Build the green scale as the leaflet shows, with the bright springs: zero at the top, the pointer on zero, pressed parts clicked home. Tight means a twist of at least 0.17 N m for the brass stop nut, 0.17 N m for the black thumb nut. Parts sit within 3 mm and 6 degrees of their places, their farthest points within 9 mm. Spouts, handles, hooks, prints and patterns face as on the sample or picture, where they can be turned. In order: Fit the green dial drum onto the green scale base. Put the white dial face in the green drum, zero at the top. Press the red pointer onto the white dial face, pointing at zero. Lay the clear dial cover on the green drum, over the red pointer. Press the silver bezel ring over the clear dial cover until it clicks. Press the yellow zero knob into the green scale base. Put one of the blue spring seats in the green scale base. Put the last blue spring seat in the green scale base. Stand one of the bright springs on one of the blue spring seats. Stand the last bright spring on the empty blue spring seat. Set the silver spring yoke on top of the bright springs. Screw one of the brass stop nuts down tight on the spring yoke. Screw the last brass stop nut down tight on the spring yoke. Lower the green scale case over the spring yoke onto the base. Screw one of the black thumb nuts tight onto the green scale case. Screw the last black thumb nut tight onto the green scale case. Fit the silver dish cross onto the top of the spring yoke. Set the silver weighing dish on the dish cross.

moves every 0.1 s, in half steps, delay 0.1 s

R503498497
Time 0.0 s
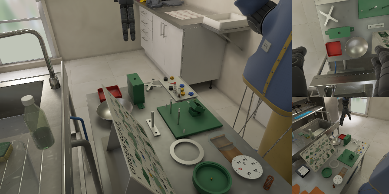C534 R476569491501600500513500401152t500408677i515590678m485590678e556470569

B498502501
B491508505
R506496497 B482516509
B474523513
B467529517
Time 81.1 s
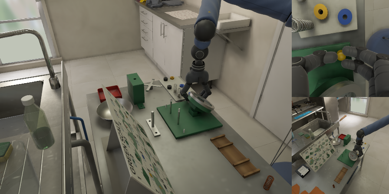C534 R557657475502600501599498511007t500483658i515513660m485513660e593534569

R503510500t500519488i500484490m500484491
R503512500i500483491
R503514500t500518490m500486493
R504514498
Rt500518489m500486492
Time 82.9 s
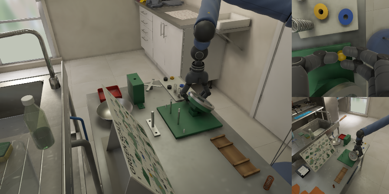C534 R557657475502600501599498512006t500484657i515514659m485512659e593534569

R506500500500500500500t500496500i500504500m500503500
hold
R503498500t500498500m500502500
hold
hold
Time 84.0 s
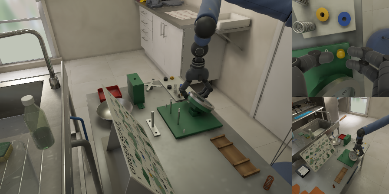C534 R557650477502600500600498509029t500473658i515525659m485525659e596532572

R485454559500510500500e539494546
R483478573501510501500e540512552
R478494590501512501500e544528559
R475500596501514501500e545530557
R477500595501514501500e545530554
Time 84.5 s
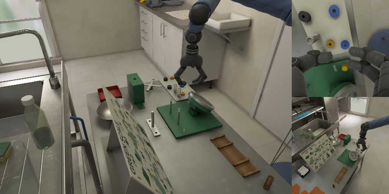C534 R552644496502600500600498500032t500472658i515526660m485526660e605534584

R478504588501512501500e539530546
R484520572503510500500e527528533
R487534553503508500500e515524519
R493540529503506503500
R499536510
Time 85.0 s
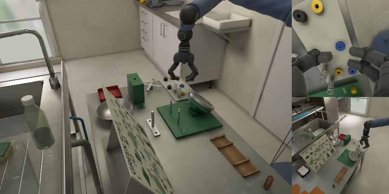C534 R546650516502600500599498490032t500472658i515526660m485526660e615541595

R504522501
hold
R501496499500500500500
R501496499
R501500499
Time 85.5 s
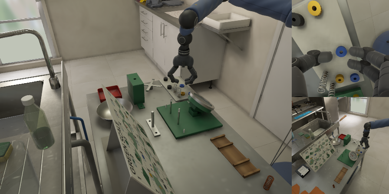C534 R546654517501600501599499489032t500472658i515526660m485526660e615543595

R503510497
R504522498500502500500
R504524498
R503520500
R503510500
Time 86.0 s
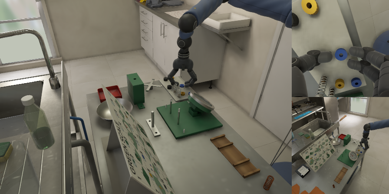C534 R546659517501600501599499489032t500472658i515526660m485526660e614545595

hold
hold
Rt500505500i500496500m500496500
Rt500506500
Ri500495500
Ri500496501m500496501
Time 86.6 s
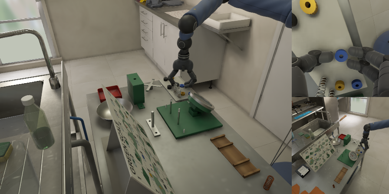C534 R546660517501600501599499489024t500477658i515523660m485523659e614545595

Rt500502501i500496501m500496501
Ri500496501m500496501
Rt500498500i500501500m500495500
Ri500501500m500498500
Rt500501499i500498499m500499499
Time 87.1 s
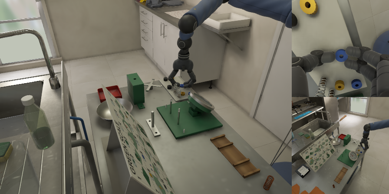C534 R547660517501600501599499489019t500478658i515520660m485519660e614545595

Rt500504499i500497499
R501496499
R503482497m500499499
R503462494i500497499m500498499
R499440483e498474493
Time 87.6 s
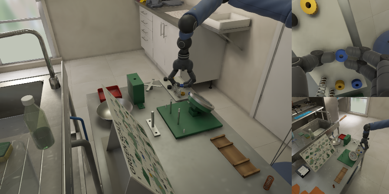C534 R546658517501600501599499489018t500479658i515519660m485519660e614545595

R497428468
R493434445
R488448430
R484460416
R485468409e451462437
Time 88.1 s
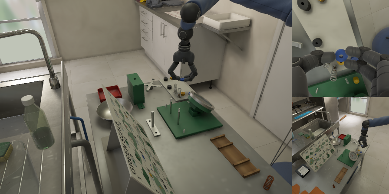C534 R544642503501600501599499489018t500479658i515519660m485519660e606534585

R485468403e451462432
R485466403e452468430
R486468402e455466424
R485470403e462448417
R485468403e466448415
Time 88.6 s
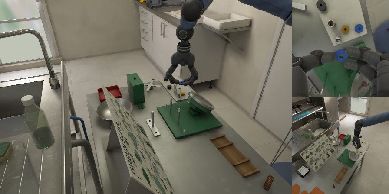C534 R539635480501600501599499488018t500479658i515519660m485519660e595525568

R485466403e466464418
R486468404e466478424
R484468405e468482422
R484468405e470484419
R485470403e473486416
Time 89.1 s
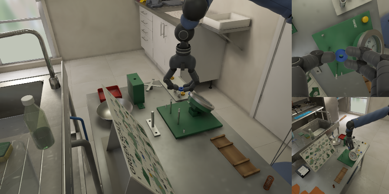C534 R534628453501600501599499489018t500479658i515519660m485519660e586514544

R487476410e476490422
R489488420e477498430
R491514435e476512443
R495538452
R497546473
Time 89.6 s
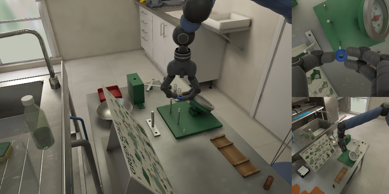C534 R530626429502600501599499489018t500479658i515519660m485519660e578513521

R501538490
R503520500
hold
hold
R503502508
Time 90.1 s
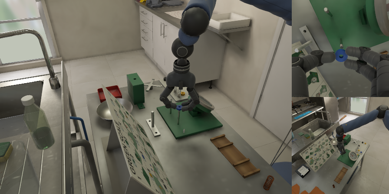C534 R530633427501600501599499489018t500479658i515519660m485519660e576516520

R504506517501500501500
R505510515
R503512508
R503512503
R504508498
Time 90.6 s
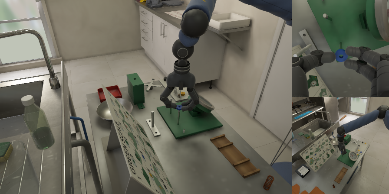C534 R530636430501600501599499489018t500479658i515519660m485519660e576518523

hold
hold
hold
R501510499
R501526499e493516496
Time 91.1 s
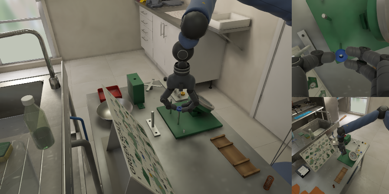C534 R530638430501600501599499489018t500479658i515519660m485519660e576519523

R501542499e491522495
R503552500500500503500
R503558500
R503556500
R503544500
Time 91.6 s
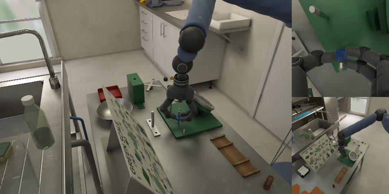C534 R530651430500600502599500489018t500479658i515519660m485519660e574524522

R503532500
R501514499
hold
hold
hold
R503500500t500501499i500498499m500499500
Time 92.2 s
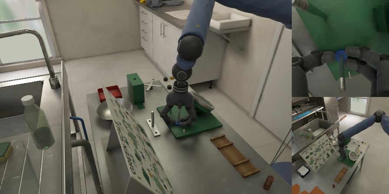C534 R530658430500600501599500489018t500479658i515519660m485519660e572529521

R503502500t500499500i500499500m500499500
Rt500498500i500502500m500502500
Rt500498500i500503500m500503500
hold
hold
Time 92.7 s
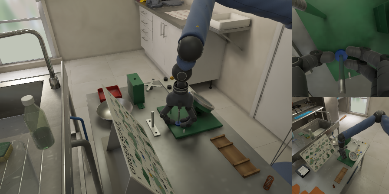C534 R530658430500600501599500489022t500477658i515521660m485521660e572529521

Rm500501500
Rm500501500
R501494499t500497500i500504500m500504500
R501478499500498500500t500496500m500505500e503488497
R503456500500494500500
R506434503500488500500i500502500
R507416507500484500500
